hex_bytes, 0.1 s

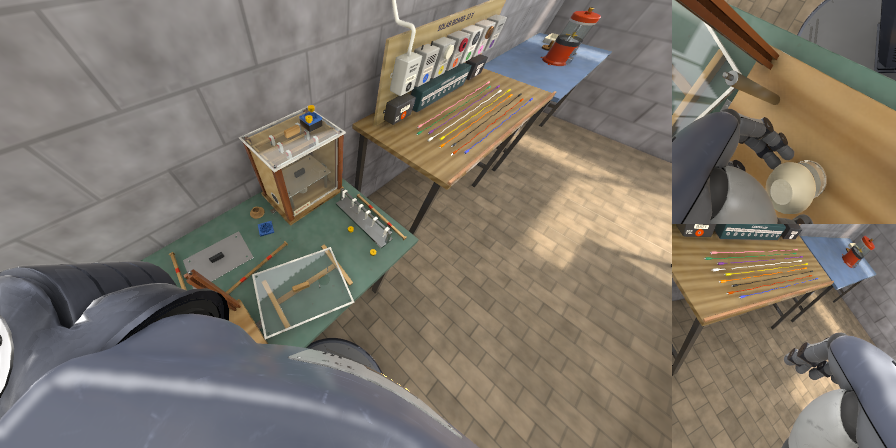R 491 145 220, 0 100 0, 36 0 93, 96, tips 15 -12 123, 21 106 124, 4 106 125, -13 107 122, -28 104 102. L -372 722 25, -37 92 -13, -87 -39 -30, 51, tips 15 -14 124, 24 -80 125, 6 -80 125, -10 -41 62, -22 -40 57. Base. Head 21 56. Camera 1522, 0 83 55, 100 0 0

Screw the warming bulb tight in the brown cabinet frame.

8008008008008008000008008008008008008008008008008008008008008008007F87FD8007FE9005AF7A1800800800800800800800800800800800800800800800800800800800800
